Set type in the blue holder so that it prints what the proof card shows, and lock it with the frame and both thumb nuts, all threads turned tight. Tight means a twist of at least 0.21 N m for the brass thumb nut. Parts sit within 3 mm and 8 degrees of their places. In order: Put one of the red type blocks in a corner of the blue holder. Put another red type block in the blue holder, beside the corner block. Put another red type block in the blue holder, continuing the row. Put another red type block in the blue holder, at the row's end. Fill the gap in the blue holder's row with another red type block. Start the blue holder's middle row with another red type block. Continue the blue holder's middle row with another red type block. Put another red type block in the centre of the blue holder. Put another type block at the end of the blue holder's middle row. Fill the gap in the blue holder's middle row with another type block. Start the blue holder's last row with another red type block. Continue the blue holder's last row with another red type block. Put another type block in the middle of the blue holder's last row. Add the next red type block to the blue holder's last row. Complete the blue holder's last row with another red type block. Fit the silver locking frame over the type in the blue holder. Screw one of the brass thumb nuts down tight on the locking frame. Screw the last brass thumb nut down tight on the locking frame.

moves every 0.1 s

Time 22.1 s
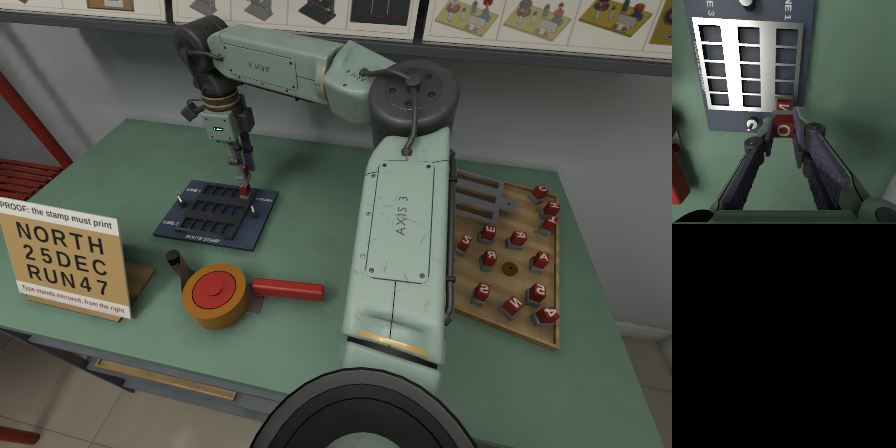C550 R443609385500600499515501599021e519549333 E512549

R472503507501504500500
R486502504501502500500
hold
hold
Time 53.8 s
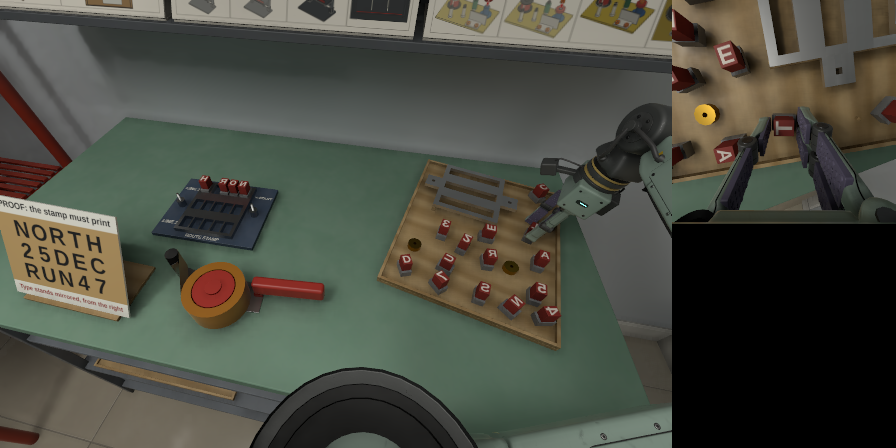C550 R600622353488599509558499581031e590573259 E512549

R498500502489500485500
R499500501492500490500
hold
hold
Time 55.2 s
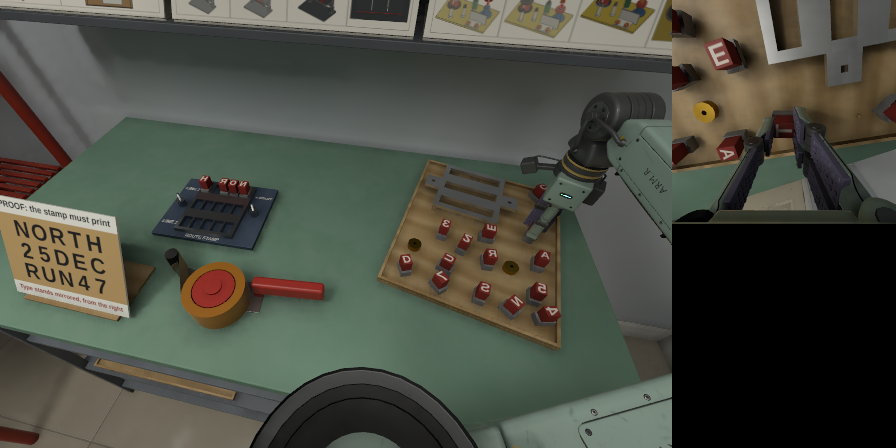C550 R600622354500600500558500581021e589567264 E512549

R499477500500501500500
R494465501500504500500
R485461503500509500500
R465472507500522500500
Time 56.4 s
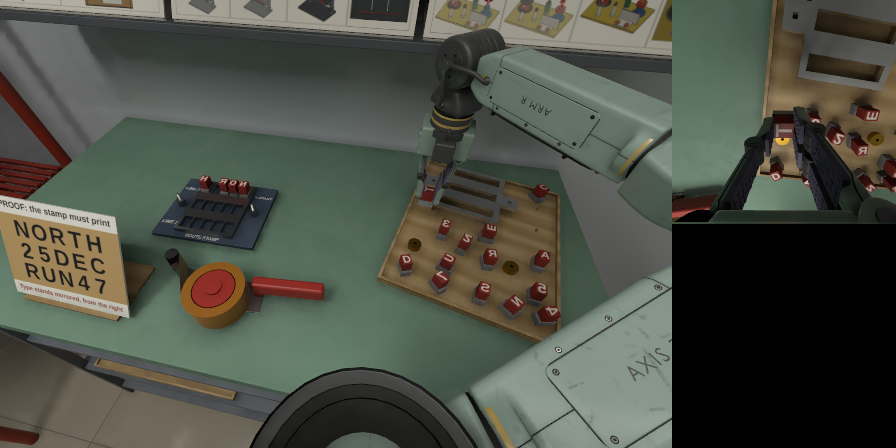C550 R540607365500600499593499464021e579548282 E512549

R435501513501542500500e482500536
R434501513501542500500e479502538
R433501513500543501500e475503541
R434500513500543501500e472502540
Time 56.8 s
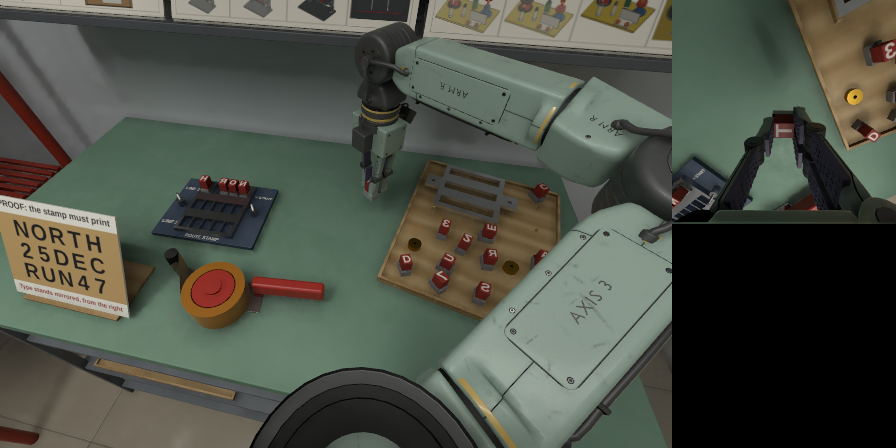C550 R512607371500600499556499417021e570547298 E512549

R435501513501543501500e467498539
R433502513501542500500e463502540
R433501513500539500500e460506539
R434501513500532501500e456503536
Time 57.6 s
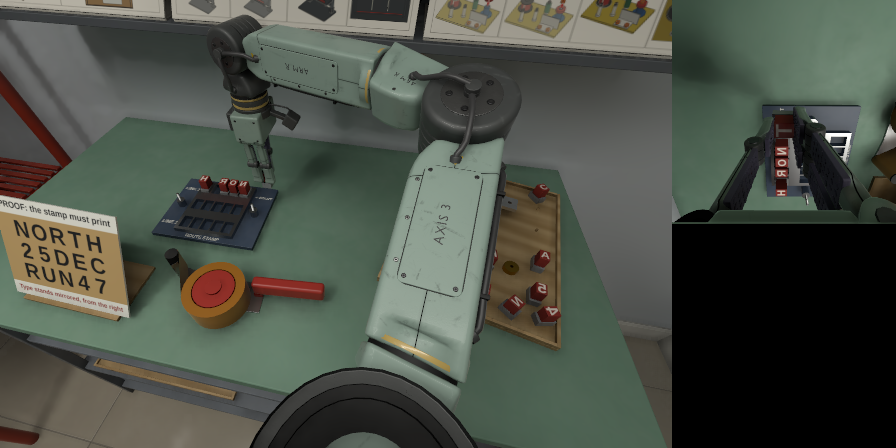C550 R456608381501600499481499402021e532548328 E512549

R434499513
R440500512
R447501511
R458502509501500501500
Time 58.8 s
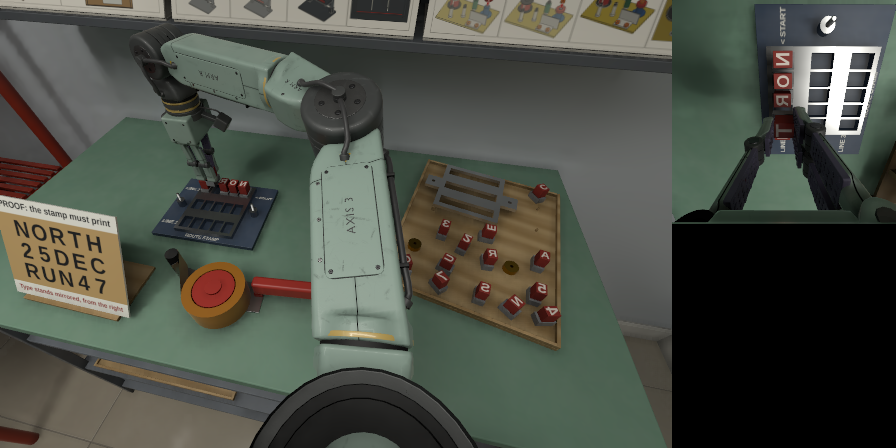C550 R425614387500600500481500402021e500554336 E512549

R500515500
R500509501
R501506502
R501506501
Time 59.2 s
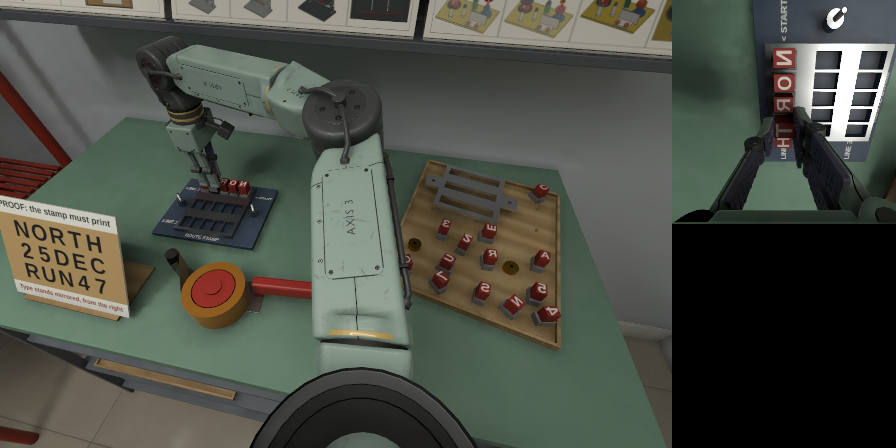C550 R425618388500600500481500402021e500556337 E512549

R500507501
R500508501
R500508500
R500506500
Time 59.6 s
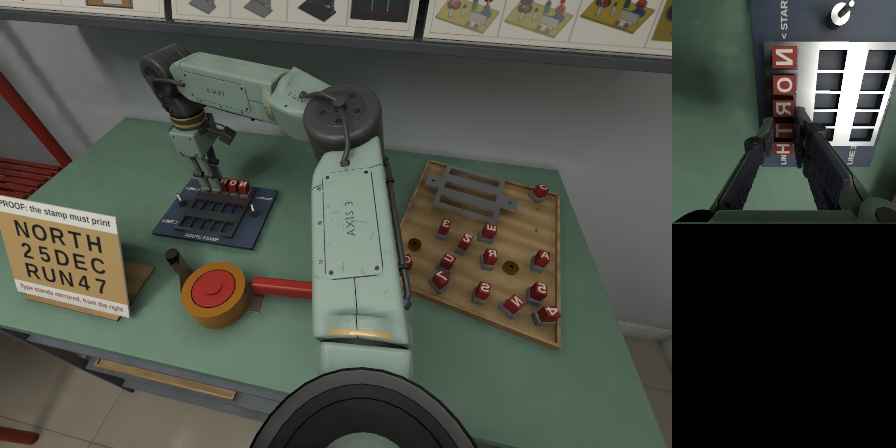C550 R425621388500600500482500402021e500557337 E512549

hold
hold
R500500500500500500513
hold
hold
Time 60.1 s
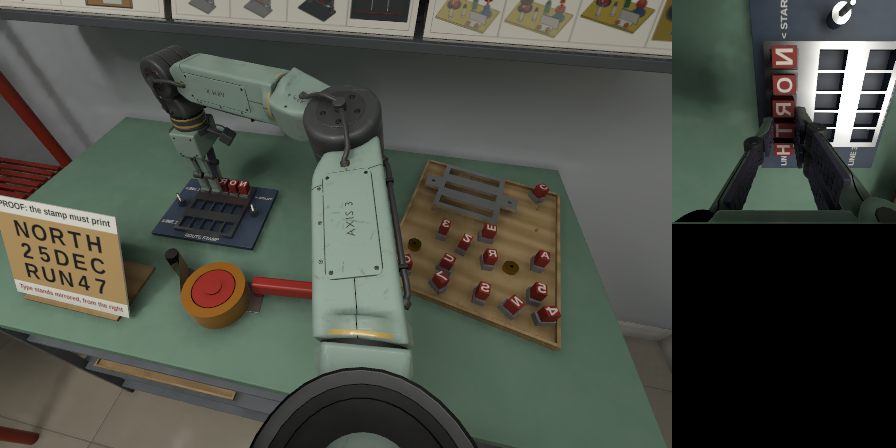C550 R425621388500600500481500402024e500558337 E512549

hold
hold
hold
R500494500
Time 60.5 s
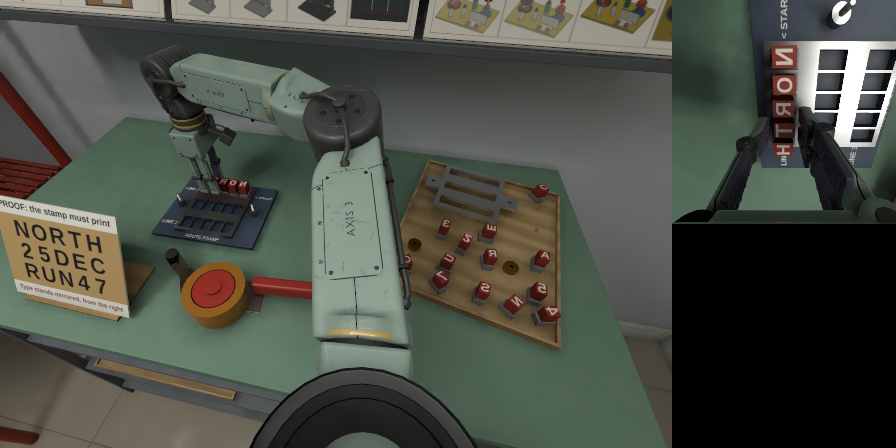C550 R425621388500600500481500402034e500558337 E512549

R500483500
R509475498
R526474492500502500500
R544479487500504500500
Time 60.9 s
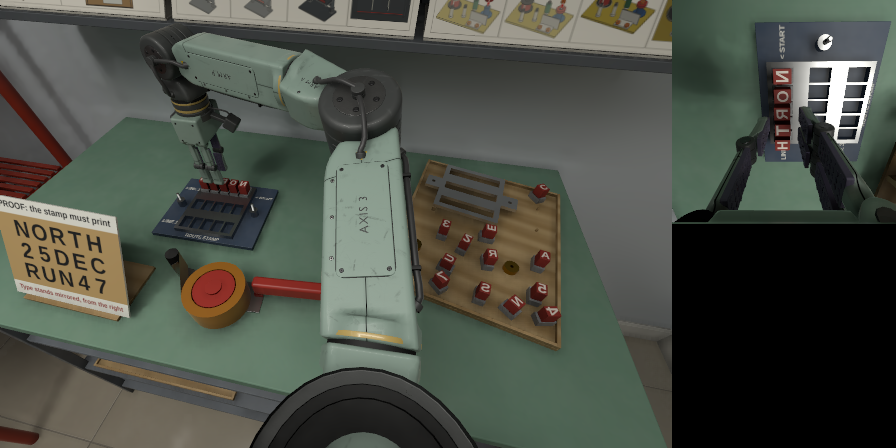C550 R433611386500600500480500402034e505553336 E512549

R558488483500506500500e561489488
R564496481500506500500e565492483
R568500480499506500500
R567500479499506500500
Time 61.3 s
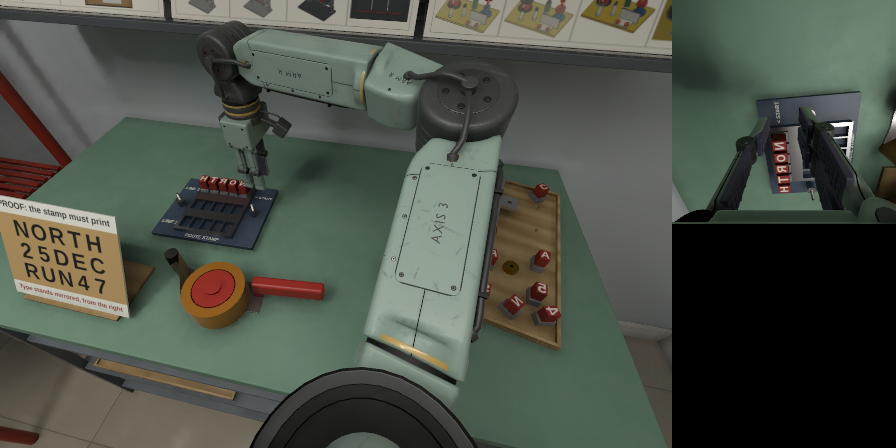C550 R459609378500600501471501404034e531548328 E512549

R567500479499507500500
R567501479499507500500
R566501479498506500500
R567501479498506499500e547500460
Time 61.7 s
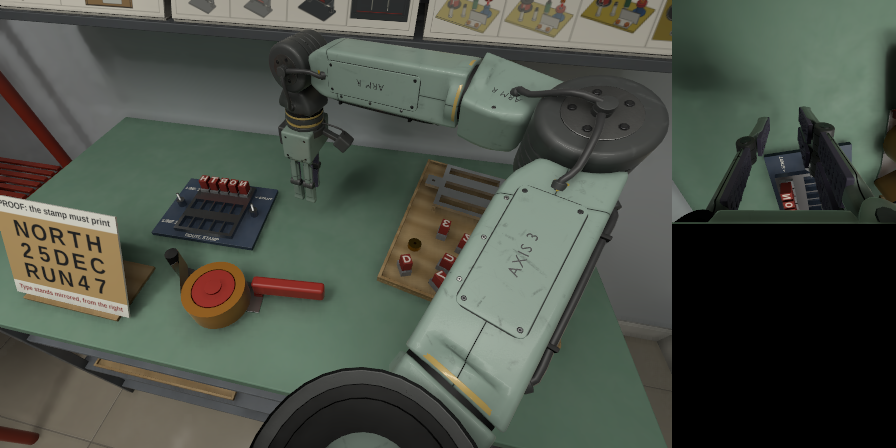C550 R487609369499600501462500407034e555545313 E512549

R567500479499506499500e544501457
R567500480499506500500e540502454
R567500480499506500500e536503452
R568500479499506499500
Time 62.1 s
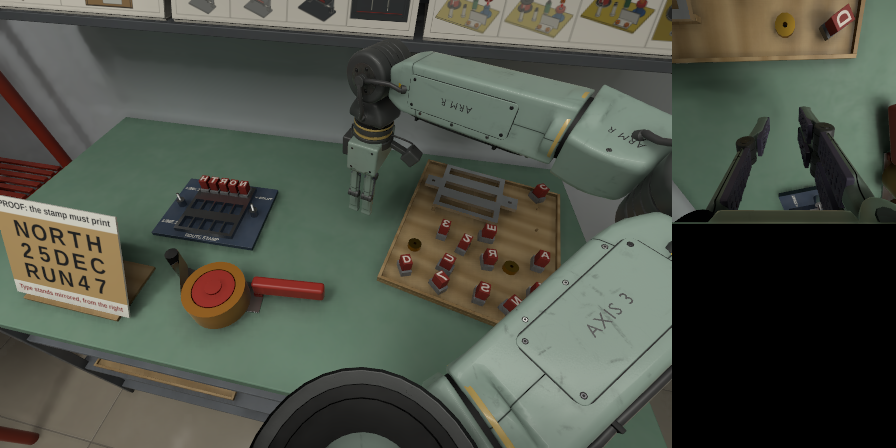C550 R515609361499600500454500411034e572546294 E512549

R567500479499506499500
R567500480500507500500
R566501480500507500500
R564501480499506499500e515507457
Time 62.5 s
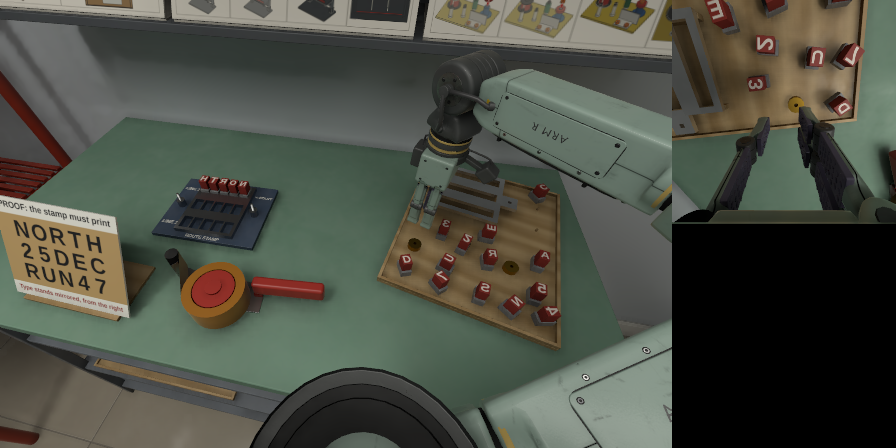C550 R543609352499600501446500416034e582547273 E512549

R557502482499505499500
R546505486499504500500
R535508490500503500500
R521508494500502499500
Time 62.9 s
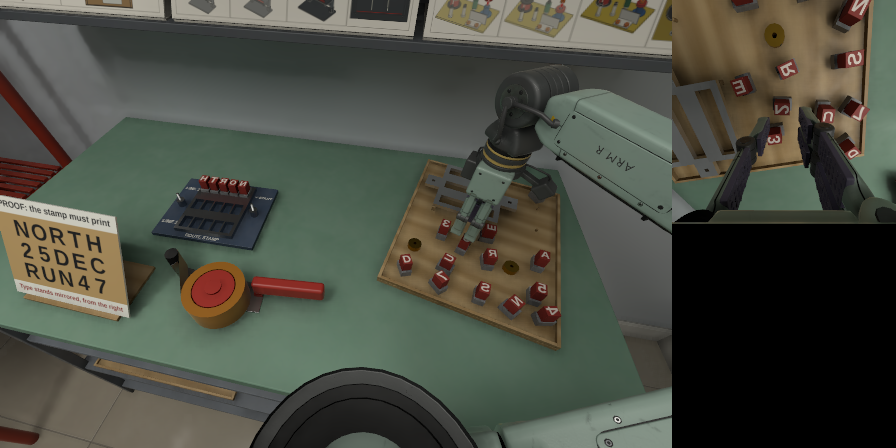C550 R561612346499600500442500419034e586550260 E512549

R508504497
R501501499
hold
hold
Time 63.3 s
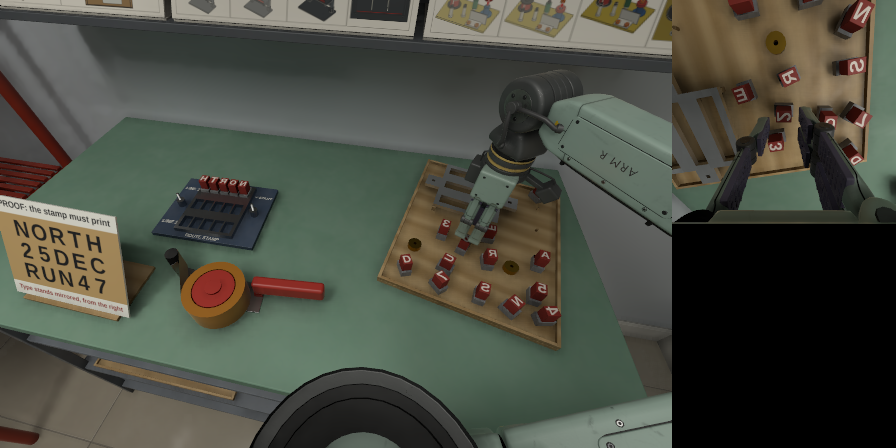C550 R562612346500600500441500419034e586550259 E512549

R500509501
R500517500
R500521500
R500519500
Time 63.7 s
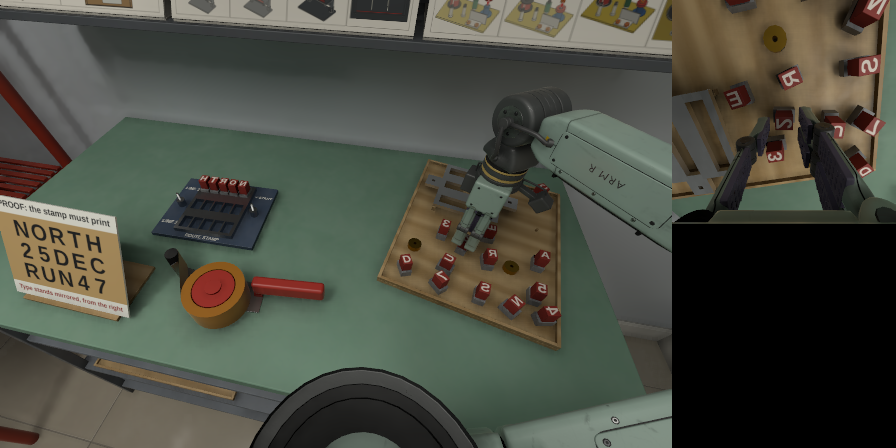C550 R562619346500600500441500419034e587553259 E512549

R500515500
R500509500
R500504500
hold
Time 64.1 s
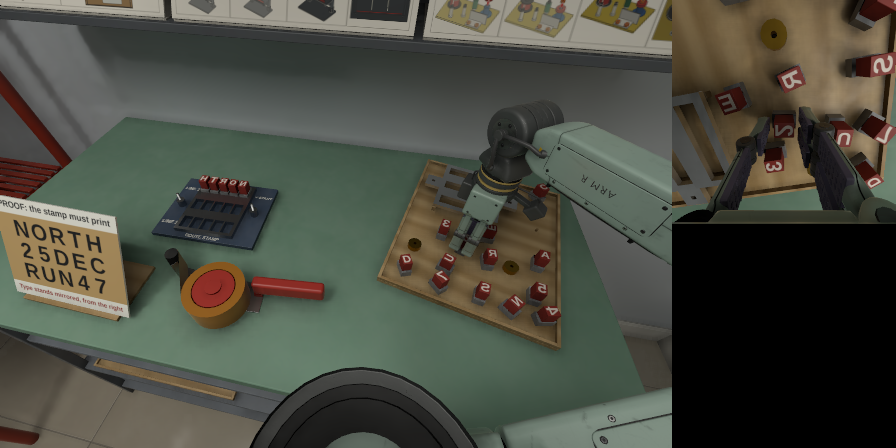C550 R562622346500600500441500419034e587555260 E512549

hold
hold
R500500500500500500483
hold
hold
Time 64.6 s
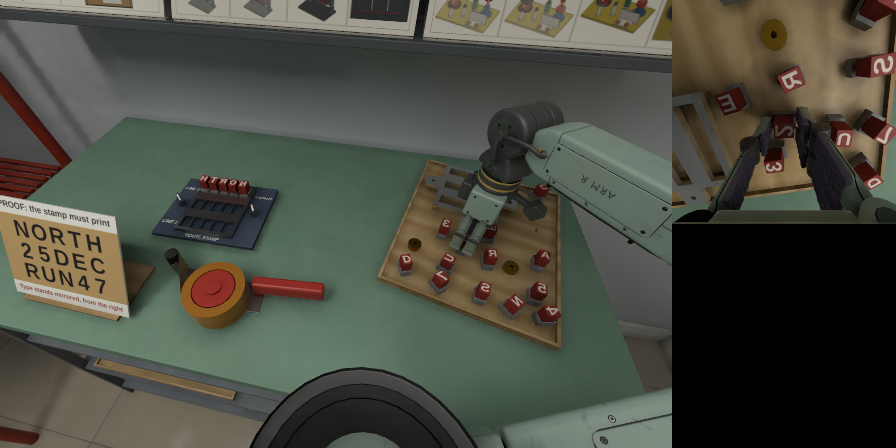C550 R562622346500600500441500419024e587555260 E512549

hold
hold
hold
R500494500500500500494
R500483500
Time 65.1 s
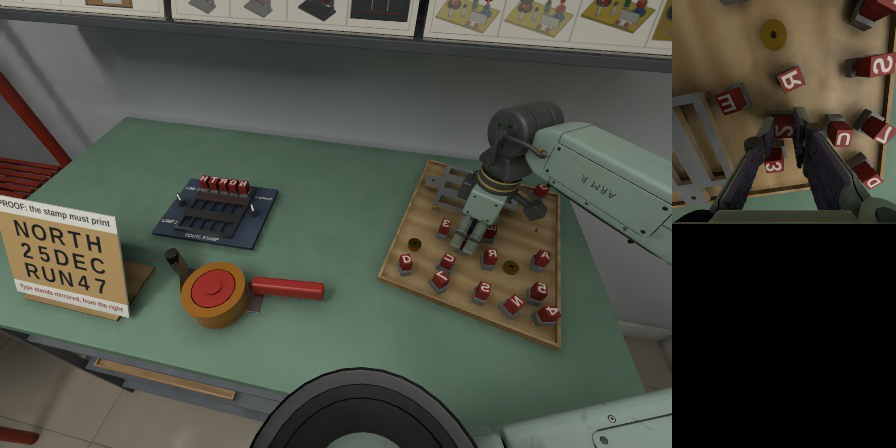C550 R562622346500600500441500419021e587554259 E512549

R498471501500498500500
R492461502500494500500
R480466504500483500500e496491509
R464479508500469500500
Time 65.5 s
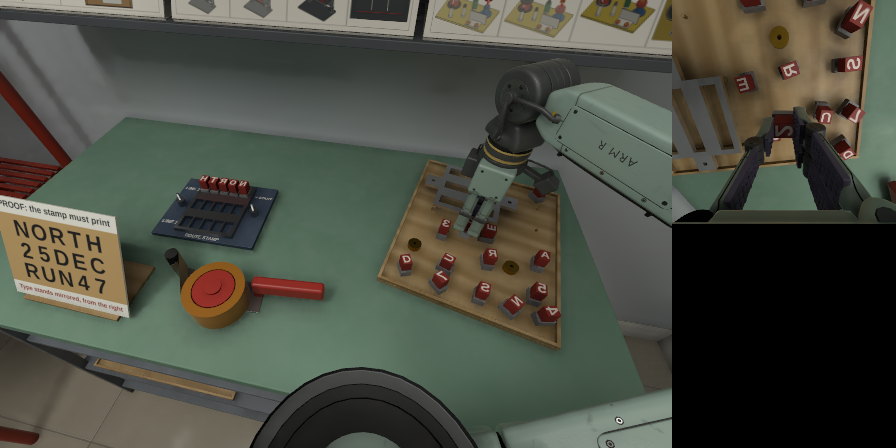C550 R558608347500600501451501413021e586549261 E512549

R453494511499460500500
R450500511499458500500
R450501510500458500500
R450501510500458501500
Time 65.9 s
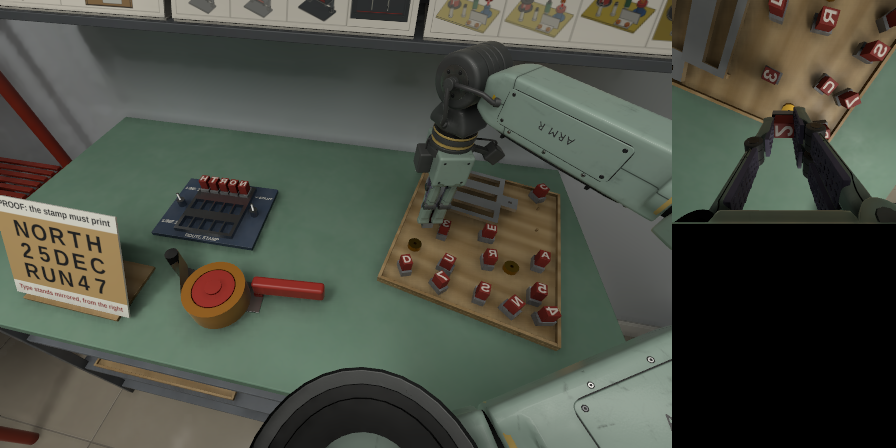C550 R538606351501600500509500400021e583550274 E512549

R449501511500457501500
R449501511500457501500
R450501511500458500500e485510539
R450501511500457500500
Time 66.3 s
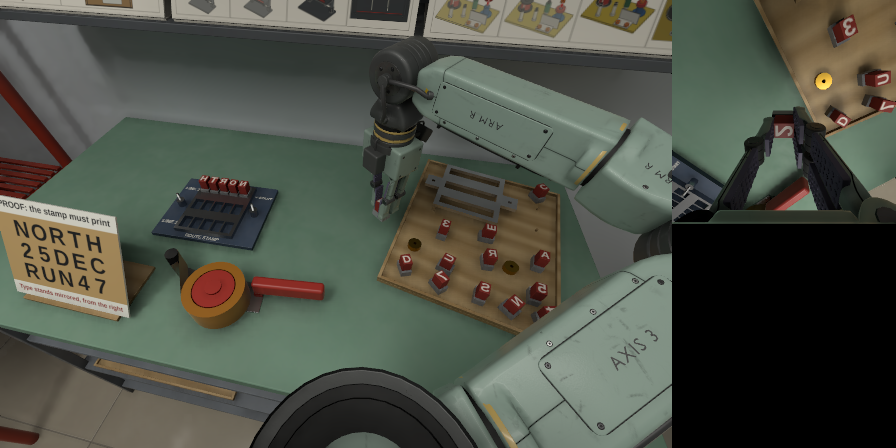C550 R516607356500600500566499425021e577554290 E512549

R451501511500458501500
R450501511500457501500
R450500511501457501500
R450501510501458500500
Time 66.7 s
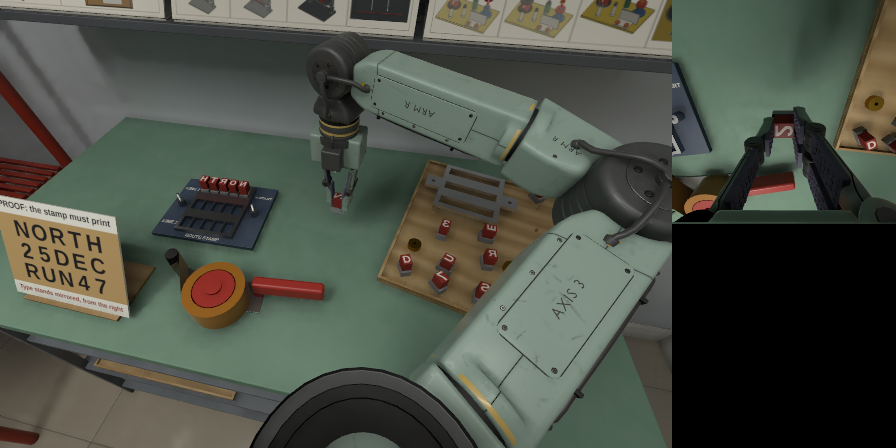C550 R496607360500600499597500477021e567556306 E512549

R450501511500458500500
R450501511500458500500
R451501511500458501500
R451501510501458501500
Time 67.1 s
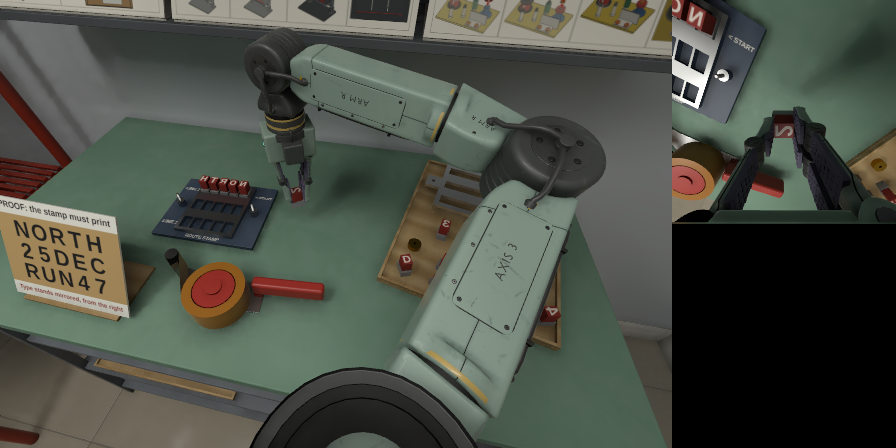C550 R474607365501600499592500539021e551558321 E512549

R451500510501458501500
R450500511501458501500e459509524
R452501510500460501500
R457501509500463500500
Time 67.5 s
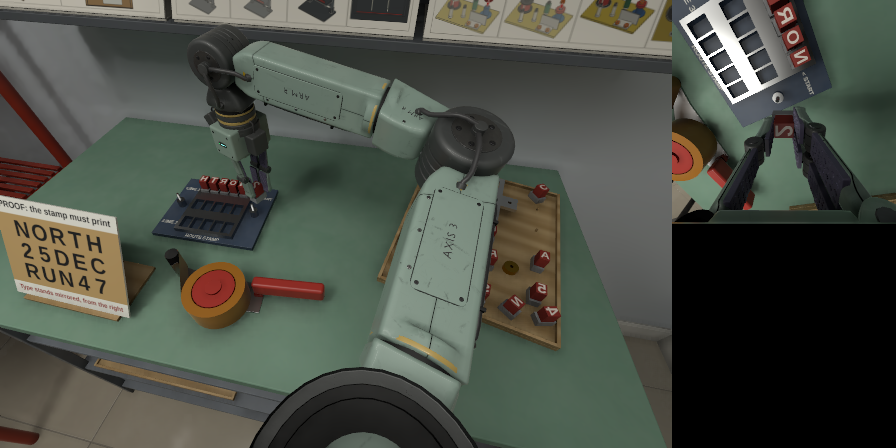C550 R453608369500600499553501585021e534562331 E512549

R464501508501469500500
R472502506501476501500
R483503504501485501500
R493502502500493500500
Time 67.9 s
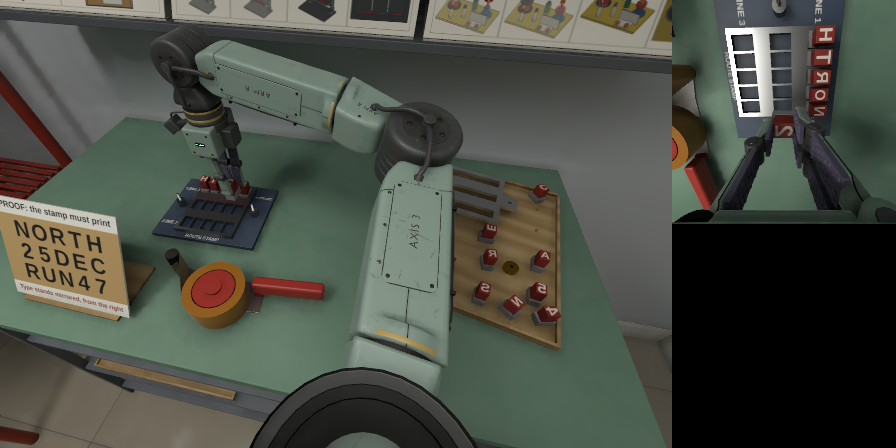C550 R441609372500600500520500598021e522562335 E512549

R499500501500498500500
hold
hold
R500511498
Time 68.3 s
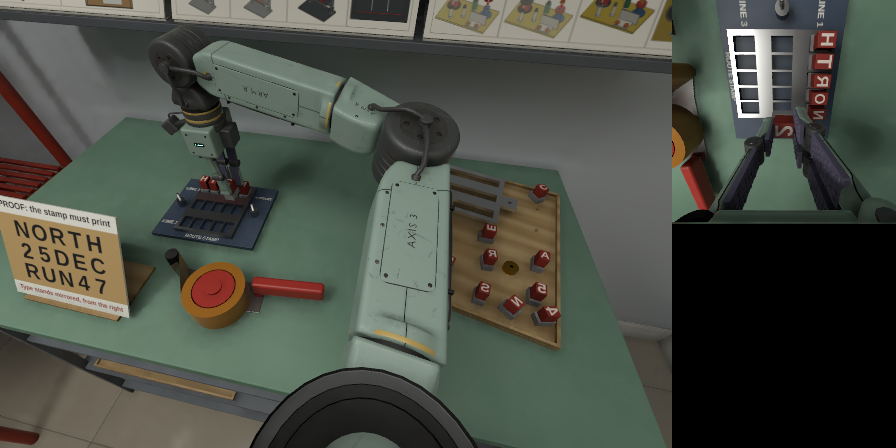C550 R441609372500600500518500598021e522562335 E512549

R500522497
R501524498
R500518500
R500513500
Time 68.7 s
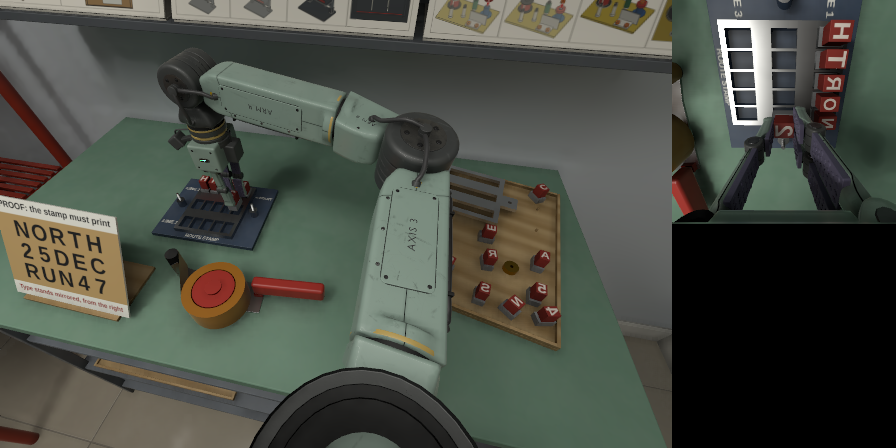C550 R441617371500600500518500598021e523567336 E512549

R500510500
R500507500
R500507500
hold
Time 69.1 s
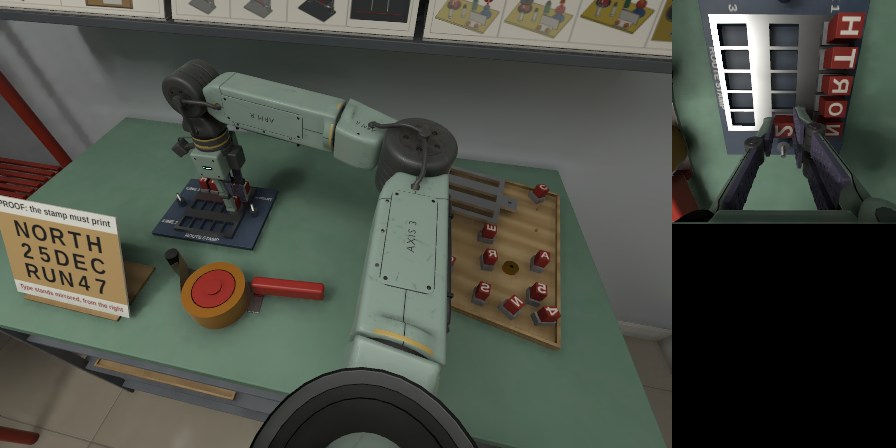C550 R441621371500600500518500598021e523568336 E512549

hold
hold
R500500500500500500513
hold
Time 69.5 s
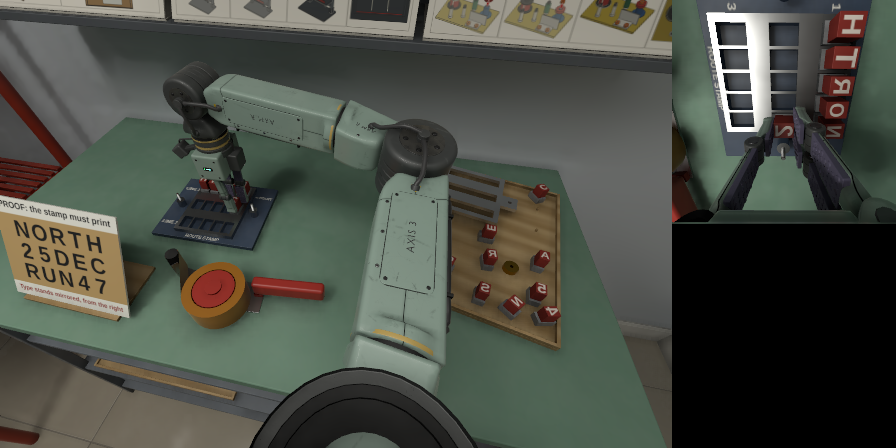C550 R441621371500600500518500598023e523569336 E512549

hold
hold
hold
hold
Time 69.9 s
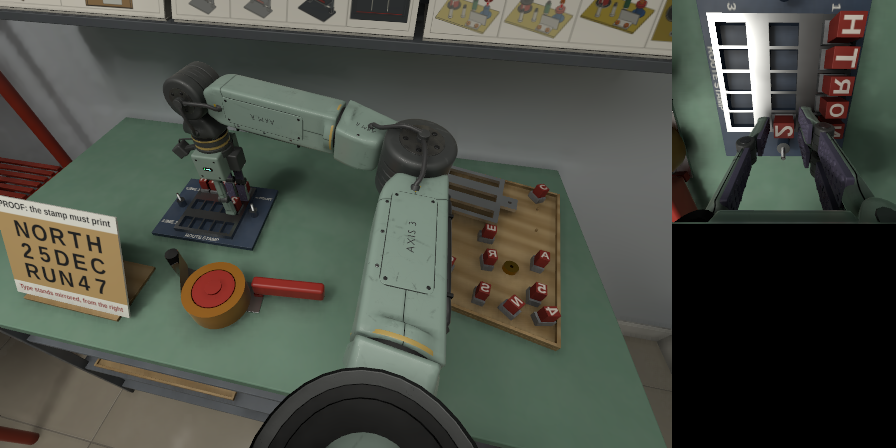C550 R441621371500600500518500598034e523569336 E512549

R501494500
R501484500
R509475497
R524473491500501500500
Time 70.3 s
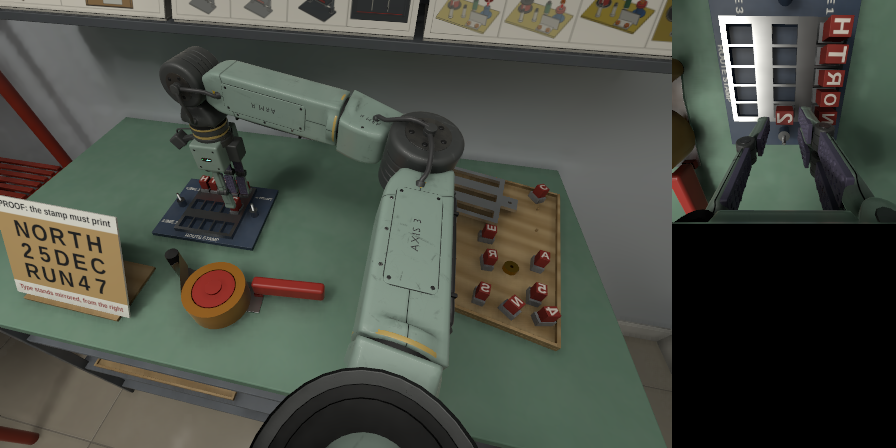C550 R444614370500600500518500598034e524566335 E512549

R542478485500502500500
R556489480500502500500e554501478
R563496478500502500500e559500471
R566499477499502500500e560489462
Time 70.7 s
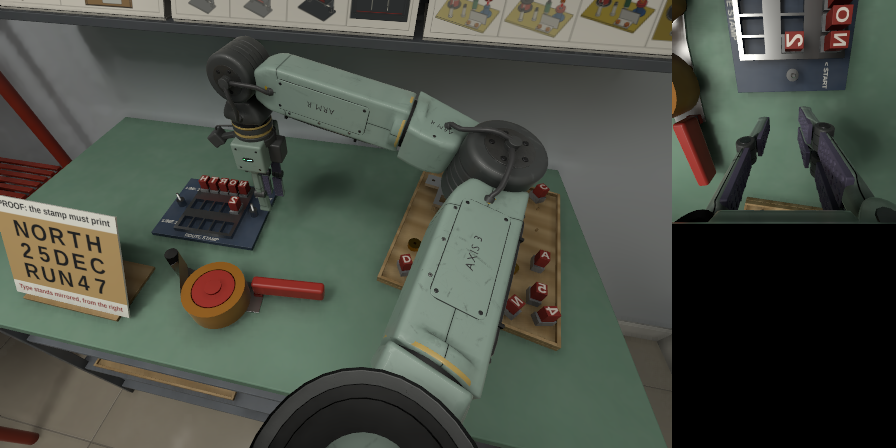C550 R467609362500600501521499598034e545563326 E512549

R566500476499502500500e557489457
R565501476499503500500
R564500477
R566500477499502499500
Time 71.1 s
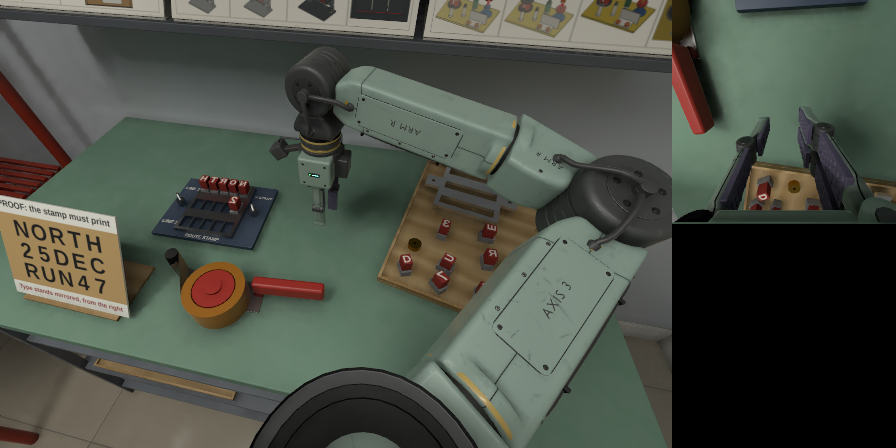C550 R494609352499600501524499597034e568562307 E512549

R565500477499503499500
R565501477e535494439
R564501477499502500500e529492437
R564500477499503500500
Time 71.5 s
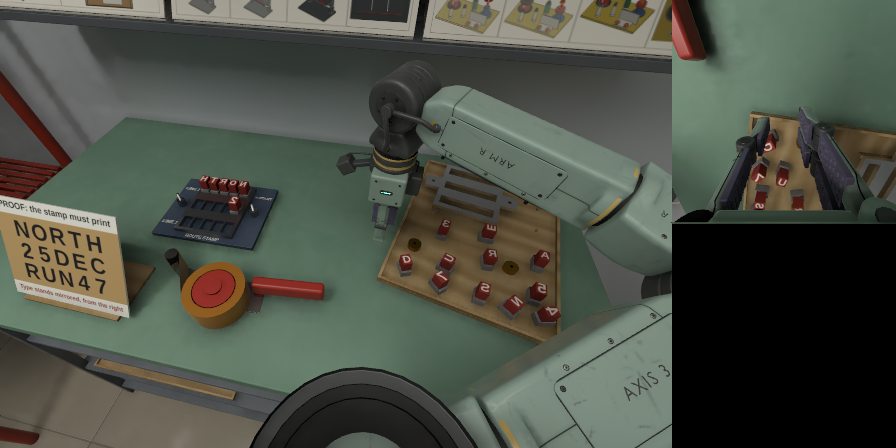C550 R521610343499600501528500596034e583561282 E512549

R565500477
R565500477499502499500e513496438
R564500477500502499500e507492440
R564499477500503499500e504499445
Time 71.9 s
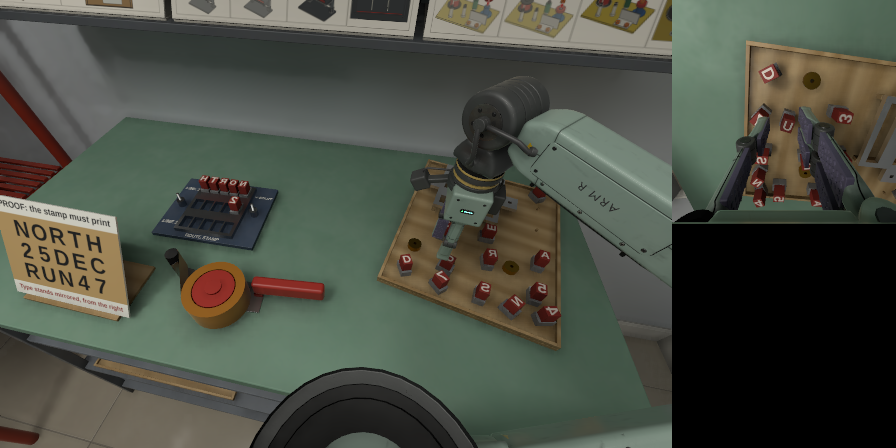C550 R549609333499600501531499595034e589561256 E512549

R565500477
R564500478499502499500
R562501478499503499500e495492461
R556502480e493487467
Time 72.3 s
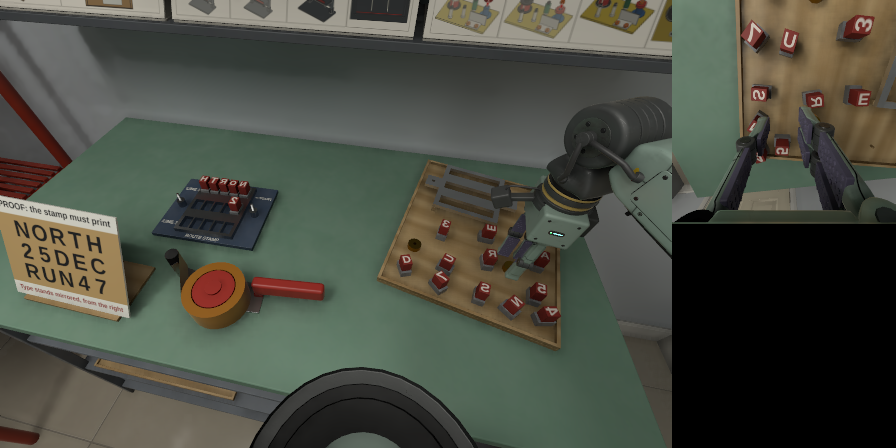C550 R575610323500600500535500594034e589563237 E512549

R546504483500502499500
R532508489
R520508494
hold
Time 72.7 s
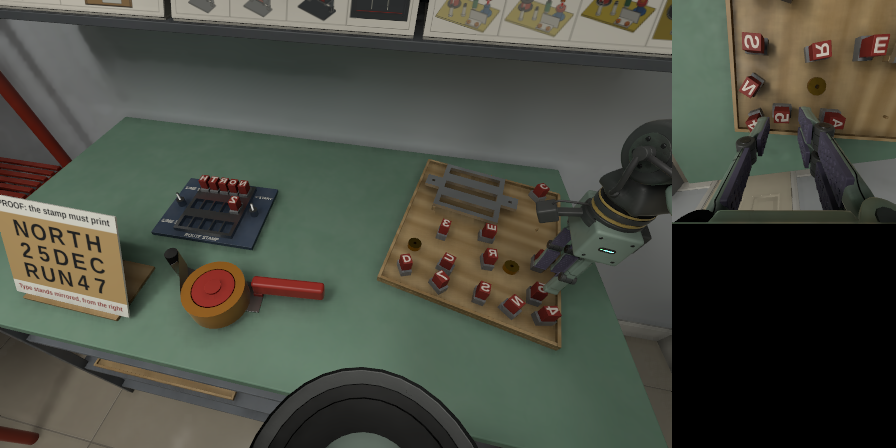C550 R588612319500600500536500593034e588562229 E512549

R501501499
hold
R500500500
R500505501500501500500
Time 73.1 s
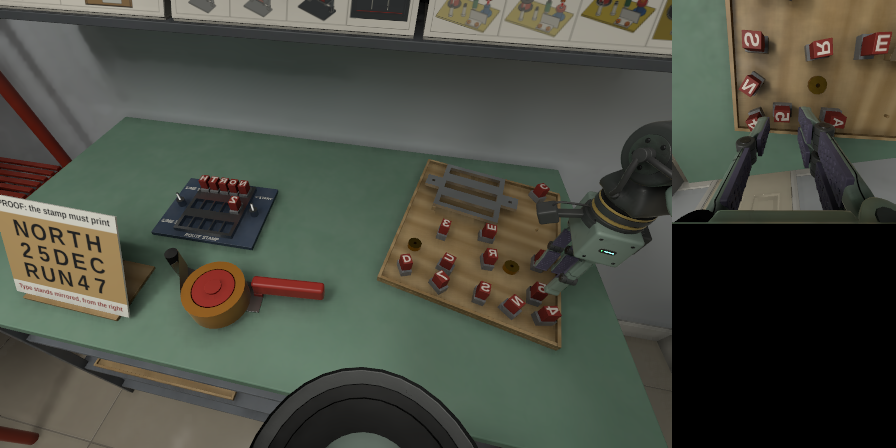C550 R588612319500600500536500593034e588562229 E512549

R500513501500503500500
R500519500500503500500
R500520500
R500517500
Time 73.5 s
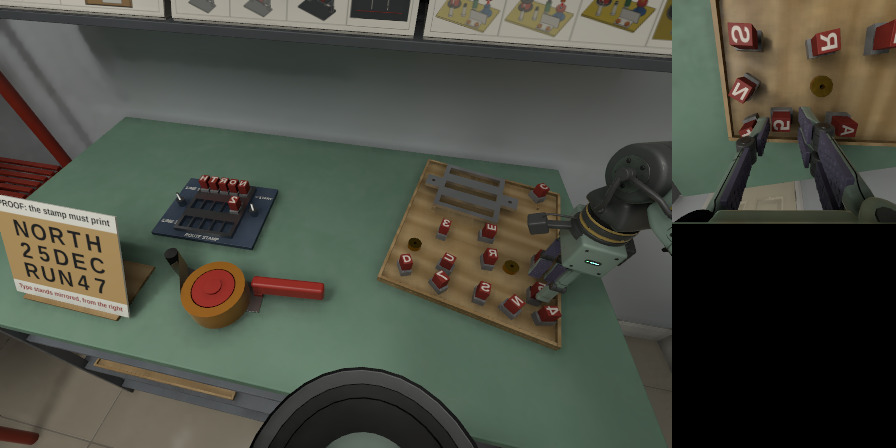C550 R588620319500600500539500592034e588566229 E512549

R500512500
R500506500
hold
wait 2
R500500499500500500483
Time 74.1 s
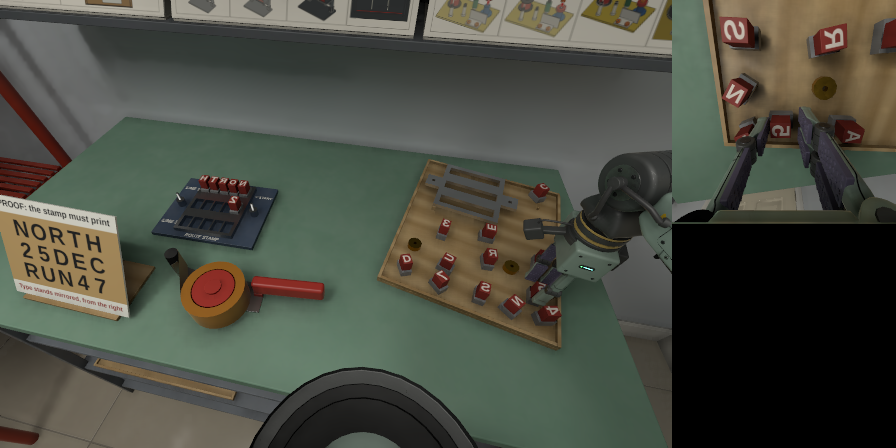C550 R588622319500600500539500592034e588567229 E512549

hold
R500500500
hold
hold
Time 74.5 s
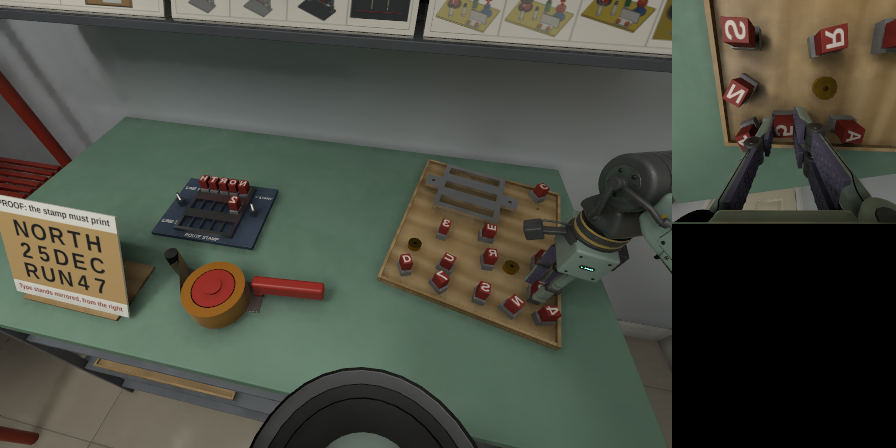C550 R588622319500600500539500592021e588567229 E512549

hold
R500494500500500500494
R500484500
R497472501
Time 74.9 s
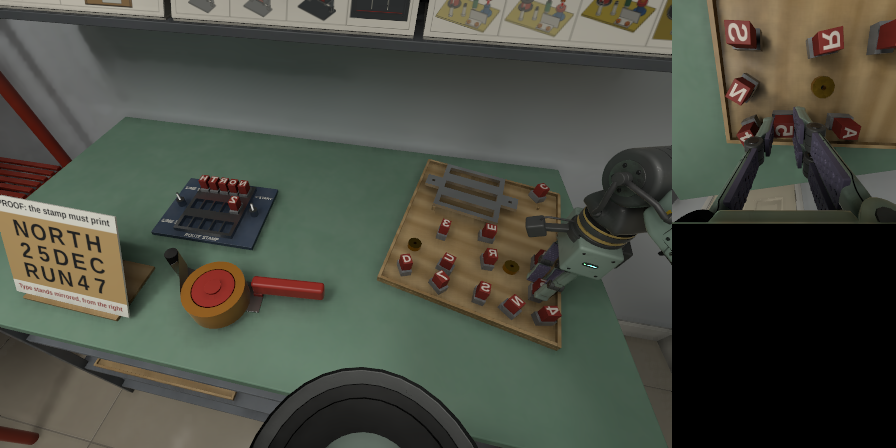C550 R588619319500600500539500592021e588566229 E512549

R491462503
R477465508500499500500
R456480516500498500500
R441493521499498500500
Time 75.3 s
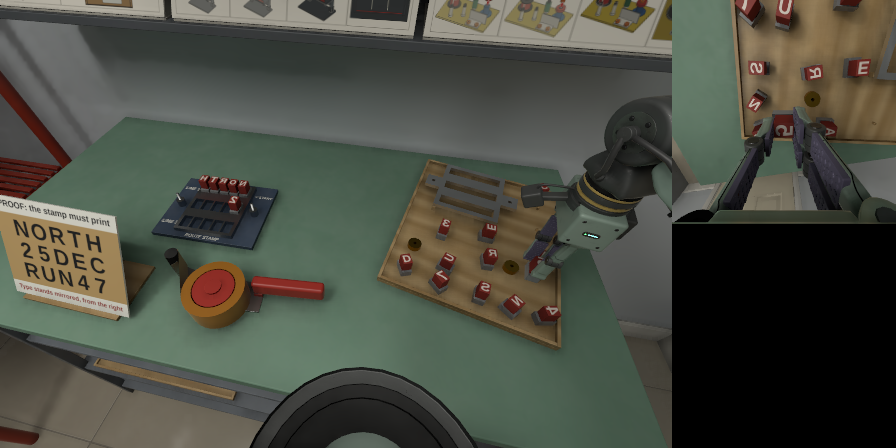C550 R577606323500600501537499593021e588558234 E512549

R438499523499498500500
R436501523500497501500
R436502523501497501500
R437501522501497501500
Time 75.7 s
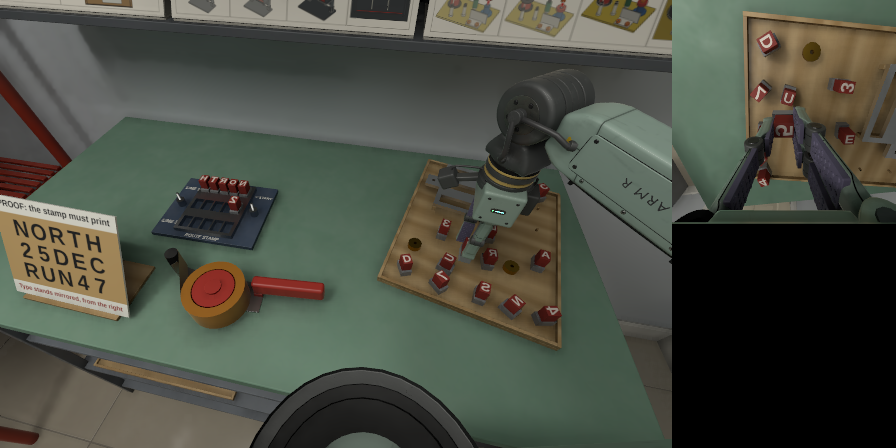C550 R551606332501600500534500594021e588553250 E512549

R436501523500497501500
R436501523500498501500
R435501523500498501500
R437501522501497501500
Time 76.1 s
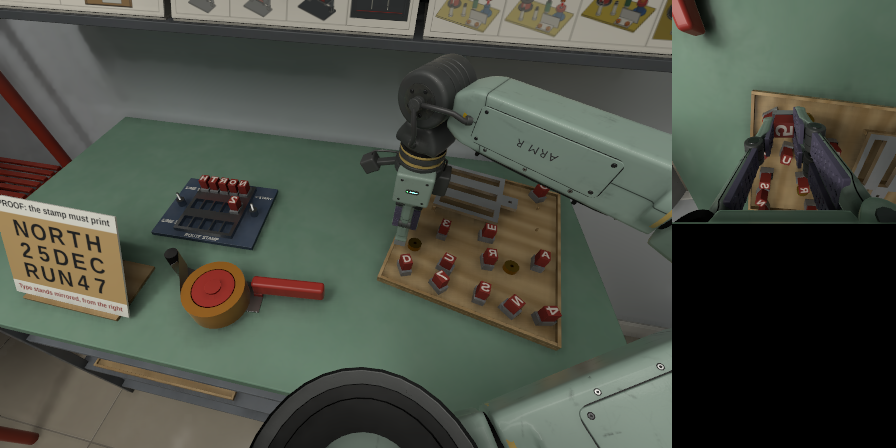C550 R524606341501600499531500595021e583549274 E512549

R438501523501497501500
R436501523
R438500523500498501500e467501556
R437500523501497501500e464513558
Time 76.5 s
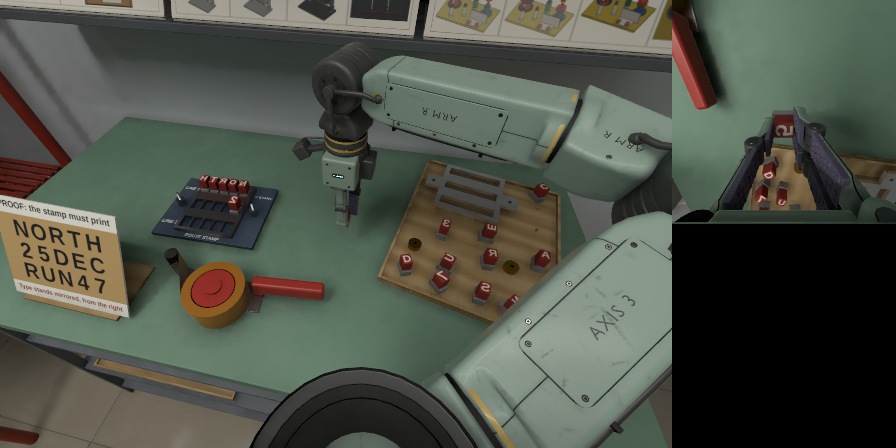C550 R497607351500600499527500596021e570546298 E512549

R437501523501497500500e459511554
R438502523501498500500
R438501522501498501500
R437500523501497501500
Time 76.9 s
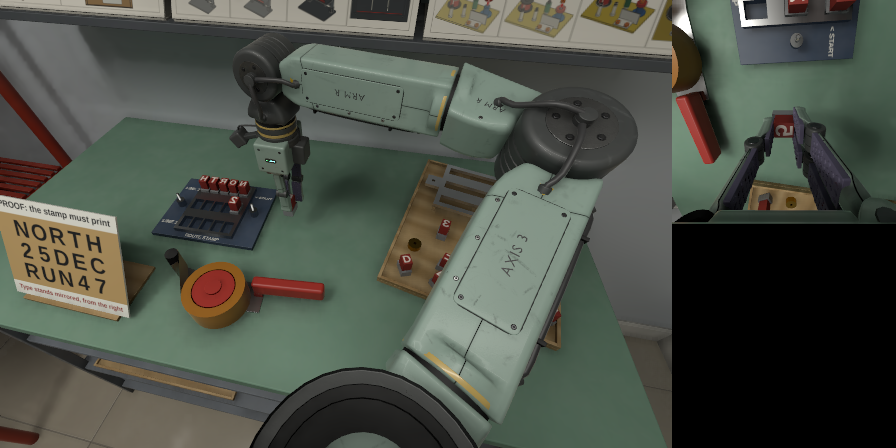C550 R470607360500600499524501597021e550549319 E512549

R438501523501497500500
R440501522501498500500
R444501521501498501500
R454502518501498501500
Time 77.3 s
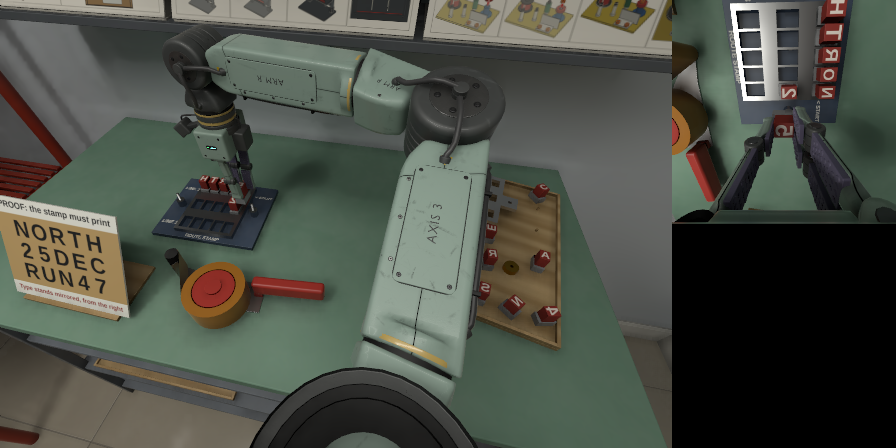C550 R445608369501600499520501598021e526550331 E512549

R466503513
R479502509
R492501505
hold
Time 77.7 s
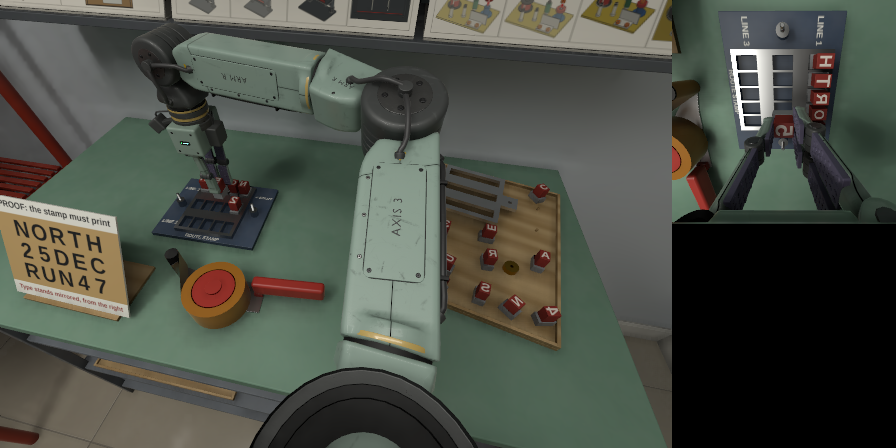C550 R435609373500600500519500598021e516551334 E512549

hold
R501500500500499500500
hold
hold
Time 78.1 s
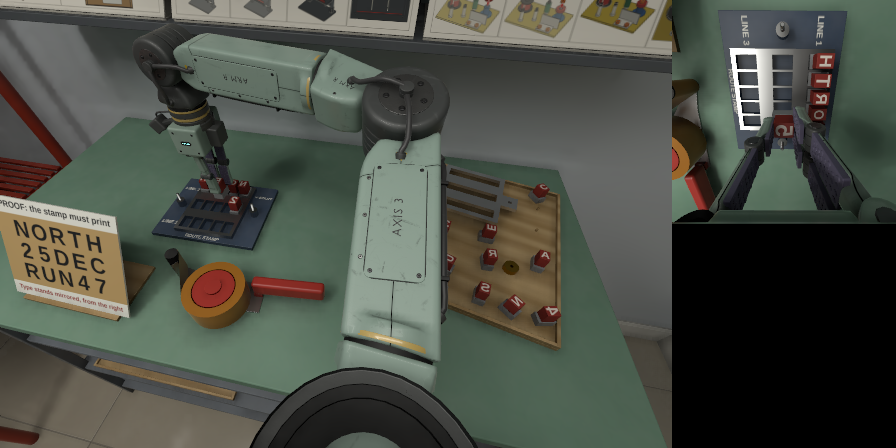C550 R435609373500600500518500598021e516551334 E512549

R501510500
R501520500
R500521500
R500515499
